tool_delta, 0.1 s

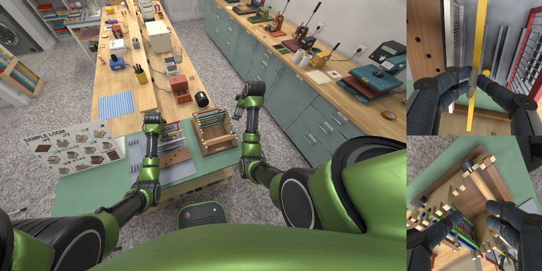R 195 634 531, -21 97 -10, -20 -15 -97, 30, tips 0 -24 146, 12 23 147, -12 23 147. L -249 769 475, 11 99 -7, -35 10 93, 1, tips 0 10 144, 12 -9 146, -12 -9 146. Base. Camera 899, 0 85 52, 100 0 0

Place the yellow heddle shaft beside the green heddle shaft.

R500500500500500500499t500500500i500500500m500500500 L482492448501500501499t500472482i500523487m500526486 B500500500
